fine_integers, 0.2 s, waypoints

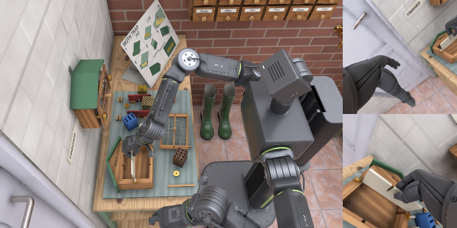R 593 44 936, 0 0 -100, 100 -1 0, 1, tips 12 33 105, 20 46 106, 5 47 105, -9 35 47, -18 35 43. L 448 353 1139, 0 0 -100, -100 0 0, 81, tips 13 11 103, 20 -89 104, 6 -90 105, -8 -34 56, -18 -33 50. Base. Camera 457 539 1953, -3 -56 -83, -100 4 1
59299,4382,93615,-22299,-22122,35,119,1180,3253,10461,2039,4572,10588,456,4694,10525,-882,3508,4722,-1827,3481,4293,44766,35272,113886,22198,-22190,-8,8060,1270,1062,10321,1967,-8898,10428,553,-8952,10524,-845,-3385,5552,-1794,-3252,5021,0,0,0

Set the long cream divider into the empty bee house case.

59132,4394,93637,-22485,-22114,-129,58,1415,4731,9887,1847,3848,10268,486,4115,10258,-805,3440,4791,-1756,3350,4400,44763,35270,113885,22208,-22200,-7,8060,1261,1034,10330,1974,-8904,10425,559,-8953,10525,-824,-3384,5633,-1806,-3288,5055,-14,-28,0
